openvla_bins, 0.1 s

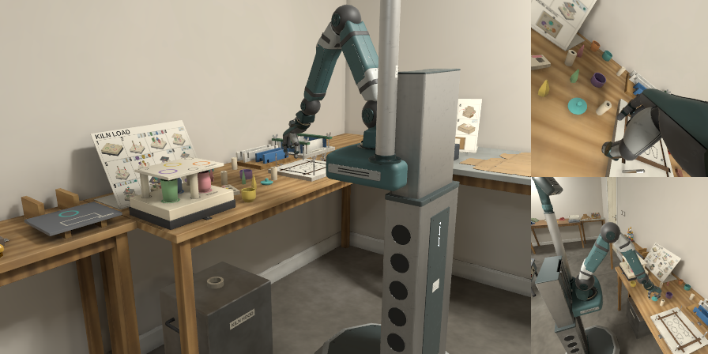R 106 -95 1922, 3 97 25, -53 -20 82, 31, tips 15 15 124, 15 78 125, 6 44 75. Base. Camera 1326, -3 -97 -25

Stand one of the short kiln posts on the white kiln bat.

128 128 128 128 128 128 82 128 128 128 128 128 128 128 128 128 147 128 128
